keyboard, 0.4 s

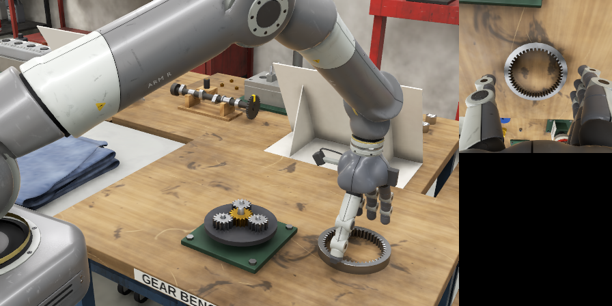R 259 596 933, 0 100 0, 56 0 83, 152, tips 0 -93 176, 30 90 178, 0 91 178, -30 90 178. Base. Camera 1500, 0 42 91, 100 -1 0

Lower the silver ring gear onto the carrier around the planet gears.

> f27 s1
